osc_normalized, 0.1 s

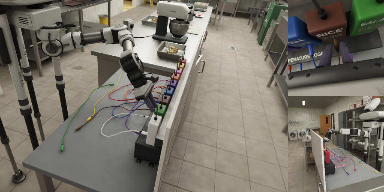R 853 -144 173, 56 0 -83, -2 -100 -2, 23. Base. Camera 1002 -885 717, -22 81 -55, 95 31 9

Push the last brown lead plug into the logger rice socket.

[-0.064, -0.007, 0.032, 0.000, -0.001, -0.055, 0.57, 0.000, 0.000, 0.000]
